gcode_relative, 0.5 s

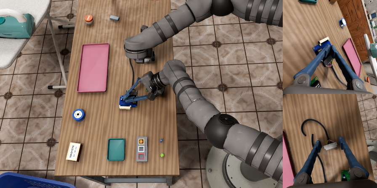R 671 -317 21, 3 -41 -91, -100 -7 0, 66. L 712 -103 21, 78 28 -56, 61 -52 59, 0. Camera 484 302 1027, 15 -39 -91, -98 -16 -10

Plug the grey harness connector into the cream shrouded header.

T1 G91 G1 X0.4 Y-0.8 Z-0.6 A0.0 B0.0 C0.0 S25.7
T2 G91 G1 X-0.3 Y0.8 Z-0.3
